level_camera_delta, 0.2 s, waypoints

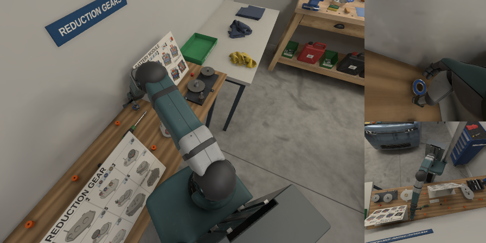R -302 815 669, 0 100 0, -56 1 83, 60, tips 15 10 124, 24 84 126, 6 84 125. Base. Head -31 56. Camera 844, 0 83 55, 100 0 0

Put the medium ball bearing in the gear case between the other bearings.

R501510499501500500499t500500500i500500500m500500500 B500500500
